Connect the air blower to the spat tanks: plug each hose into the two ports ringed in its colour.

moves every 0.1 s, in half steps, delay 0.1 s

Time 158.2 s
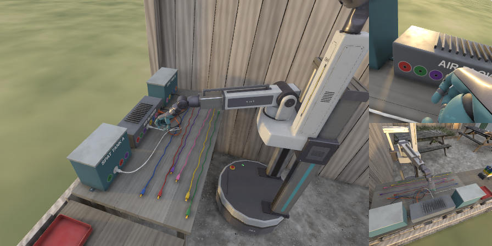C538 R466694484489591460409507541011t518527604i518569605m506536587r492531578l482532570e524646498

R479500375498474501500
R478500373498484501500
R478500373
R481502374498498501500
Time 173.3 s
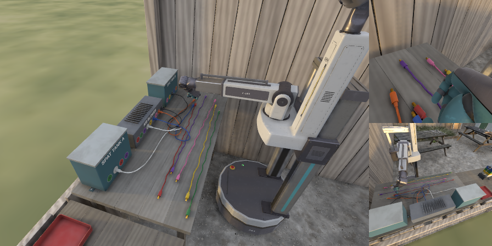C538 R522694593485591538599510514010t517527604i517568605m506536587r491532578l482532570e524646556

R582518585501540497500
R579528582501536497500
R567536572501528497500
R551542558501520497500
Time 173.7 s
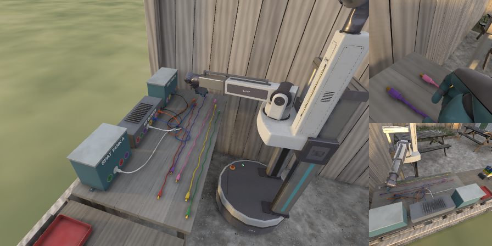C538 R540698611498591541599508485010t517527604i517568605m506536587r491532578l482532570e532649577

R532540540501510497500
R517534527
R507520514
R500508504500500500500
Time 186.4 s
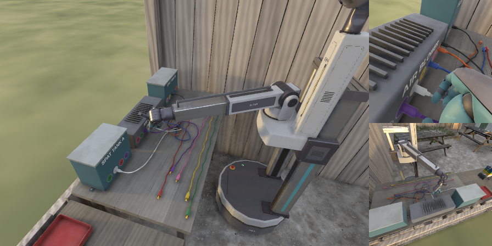C538 R447698495461592502529510595009t517527604i518568604m507533578r492529570l482531561e486649470

R535458490m500501503r500500504
R526470494m500502507r499501503l500501502
R514484498l500501502
Rr500501502
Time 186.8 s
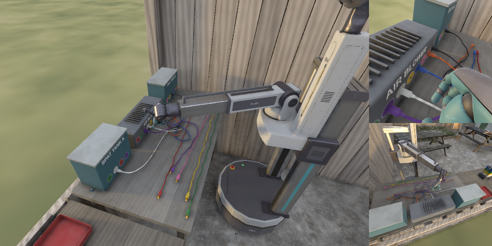C538 R456688492461592502529510595010t517527604i518569605m507535584r491530576l482532568e494641468

Rr500501501l500500502
hold
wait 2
B500502500
B500509500
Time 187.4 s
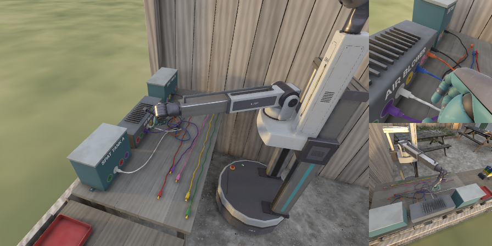C538 R456688492461592502529510595011t517527604i518569605m507536586r491531578l482532570e495640468

B500519500
B501530500
B501539500
B501547500
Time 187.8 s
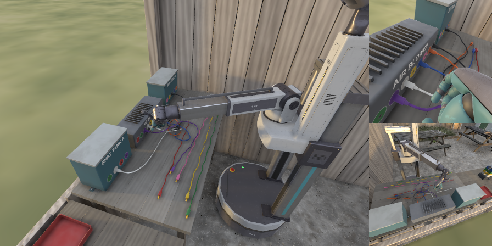C538 R454688483461592502529510595011t517527604i518569605m507536586r491531578l482532570e493640461

B501555499
B502559499
B502564500
B501565500
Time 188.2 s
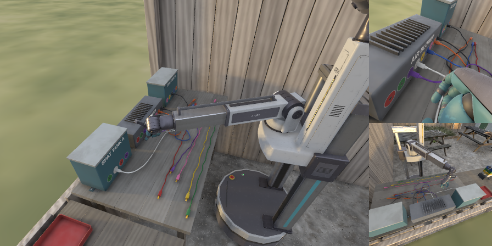C538 R448688461461592502529510595011t517527604i518569605m507536586r491531578l482532570e488640440

B501564499
B501562499
B502559500
B501552500
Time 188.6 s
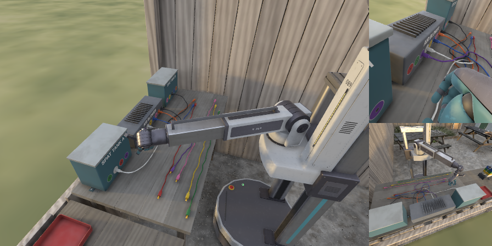C538 R442688435461592503529510595011t517527604i518569605m507536586r491531578l482532570e482640414

B501546500
B501538500
B501528500
B500518500
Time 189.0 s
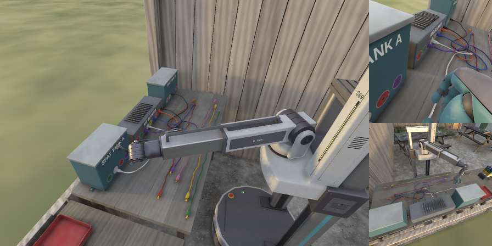C538 R438688417461592503529510595011t517527604i518569605m507536586r491531578l482532570e477640395

hold
hold
R499500503
hold
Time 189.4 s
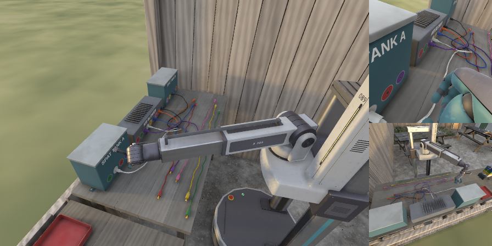C538 R438688415461592502529510595011t517527604i518569605m507536586r491531578l482532570e476640390

hold
hold
hold
R507484506500496500500
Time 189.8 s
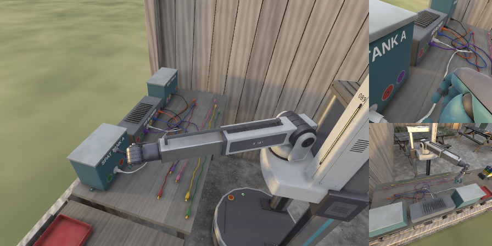C538 R438688414461592503529510595011t517527604i518569605m507536586r491531578l482532570e476640390

R516472510498490501500
R533478518496476502500
R549498523496462502500
R558510530496452500500
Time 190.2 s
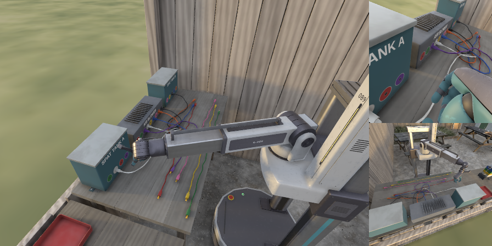C538 R442684416461592496517511598011t517527604i518569605m507536586r491531578l482532570e482637393

R562518533494444501500
R562520533494442501500
R559520532494442501500
R557518531493440499500
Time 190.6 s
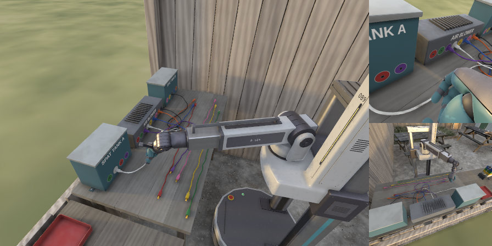C538 R455688422466591478478515596011t517527604i518569605m507536586r491531578l482532570e504639407

R557518531493440499500
R557518531495440498500
R554518530494442496500
R555520532494442496500
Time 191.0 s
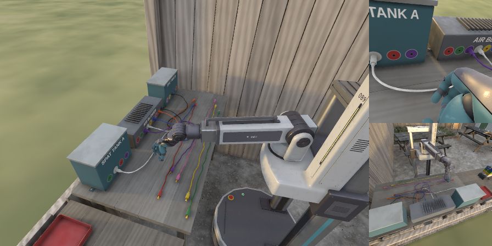C538 R468692427480590461440520577011t517527604i518569605m507536586r491531578l482532570e520641423

R555522532496440495500
R557526531497440495500
R557528531497442493500
R554532525497446495500
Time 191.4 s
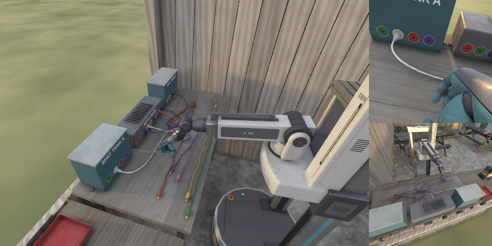C538 R480697432501589454414524545011t517527604i518569605m507536586r491531578l482532570e529644439

R543536517497456495500
R529538504498472496500
R514536496499486498500
R505522496499494498500
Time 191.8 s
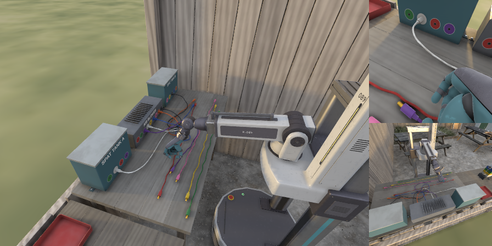C538 R489704434516588455406527520011t517527604i518569605m507536586r491531578l482532570e532650448

hold
hold
R498500501
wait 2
R498502501
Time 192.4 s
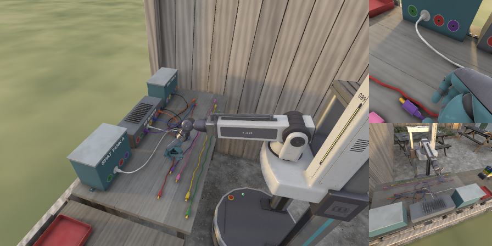C538 R489706434517588455406528518011t517527604i518569605m507536586r491531578l482532570e531652448

hold
hold
R498500501
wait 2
R497508488503500505500
R494516474503500512500
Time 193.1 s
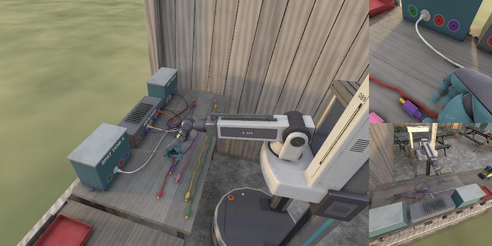C538 R489706434517588455406528518011t517527604i518569605m507536586r491531578l482532570e531652448

R494528465503498516500
R494538468502498519500
R495542476502498514500
R497538488
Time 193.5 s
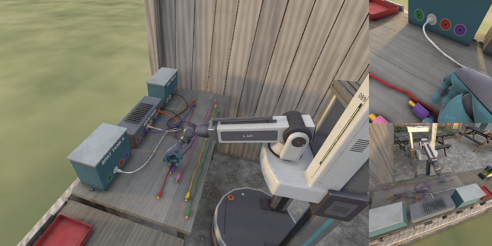C538 R488712427508590457403517518011t517527604i518569605m507536586r491531578l482532570e535658442

R497528495
R499518498
R500510500500500500500
Ri499501502
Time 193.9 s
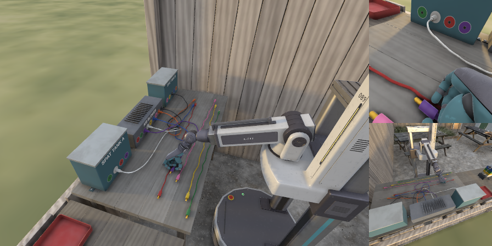C538 R487717426505590458403514518010t517527604i518567604m507536586r491531578l482532570e535663440

hold
hold
Ri498503503
Rt501504500i499503502
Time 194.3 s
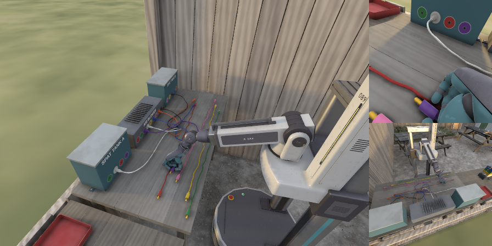C538 R487717426505591458402513518010t517527604i518567603m507536586r491531578l482532570e535663440

Rt500505500
Rt500505500
Rt500503500
hold
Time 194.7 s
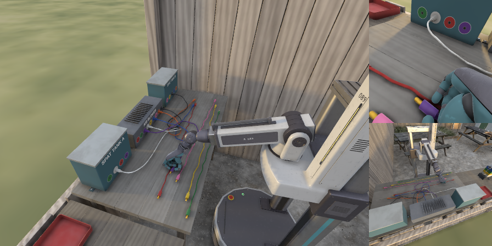C538 R487717426505591458402513518006t517531604i518567603m507536586r491531578l482532570e535663440

Rt500502500
hold
Rt500502500
hold
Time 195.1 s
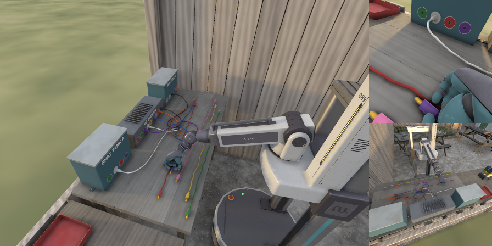C538 R487717426505591458402513518003t517533604i518568603m507536586r491531578l482532570e535663440

Rt500502500
hold
hold
Rt500501500
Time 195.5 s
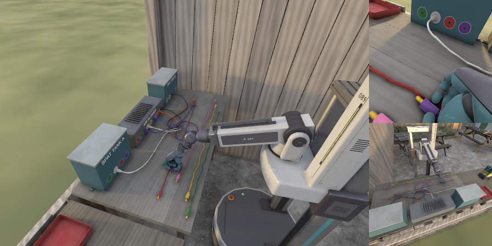C538 R487717426505591458402513518002t517535604i518568603m507536586r491531578l482532570e535663440

Rt500501500
Rt500501500
Rt500501500
hold
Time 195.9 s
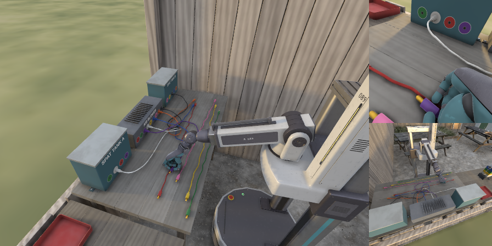C538 R487717426505591458402513518001t517536604i518568603m507536586r491531578l482532570e535663440

hold
Rt501504496i500495499m500500499r500500498l501500499
Rt502513491i502486494m500499496r500499496l501499497
Rt503521485i504478488m500498496r500499496l502499496
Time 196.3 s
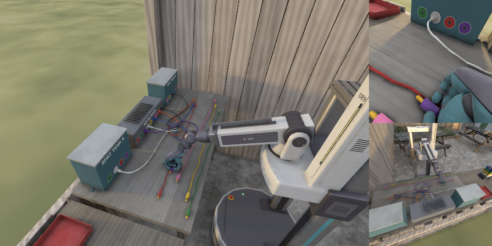C538 R487717426505591458402513518000t517537604i518567603m507536586r491531578l482532570e535663440

Rt504522485i505479487m500498496r500499496l502499496
Rt504523484i504479487m500498496r500499496l502500496
Rt504524481m500499496r500499496l501500496
Rm500499496r500499496l501499496
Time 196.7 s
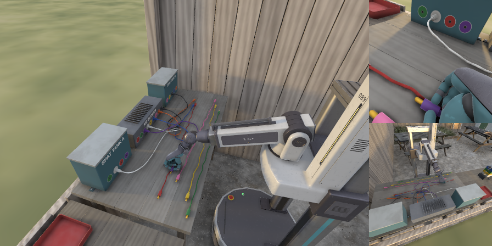C538 R487718426505591458403514518000t517539604i519562601m507533581r492530573l483531564e535663440

Rt504524480i504480487m500499496r500499496l501499496
Rt505524479i504479486m500499496r500499496
Rm500499496r500499496l500500498
R499506503m500500496r500500496
